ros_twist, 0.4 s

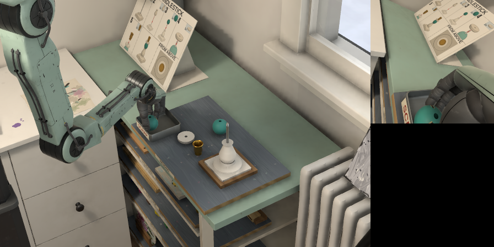R 475 278 72, -2 -1 -100, 69 72 -2, 45, tips 19 22 148, 31 86 150, 8 87 150, -13 51 68. Camera -182 -1265 1356, 36 70 -62, 87 -49 -5

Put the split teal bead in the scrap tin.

twist: {linear: {x: 0.001, y: 0.000, z: -0.001}, angular: {x: 0.00, y: -0.01, z: -0.05}}
gripper: {position: 0.047}
thumb: {thumb_x: -0.002, thumb_y: -0.036, thumb_z: 0.004}
index: {index_x: 0.002, index_y: 0.018, index_z: 0.003}
middle: {middle_x: 0.000, middle_y: 0.019, middle_z: 0.003}
ring: {ring_x: 0.000, ring_y: 0.000, ring_z: 0.000}
